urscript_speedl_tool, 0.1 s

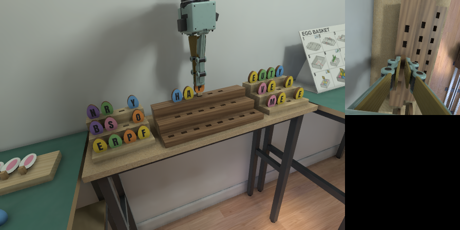R 79 181 647, 0 100 0, 32 0 -95, 10. Base. Camera 1144, -5 44 89, 99 11 0

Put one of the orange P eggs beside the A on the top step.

speedl(in_tool([0.000, -0.001, 0.026, 0.00, 0.00, 0.00]), a=5)
rq_move(255)
set_base([0.000, 0.000, 0.00])
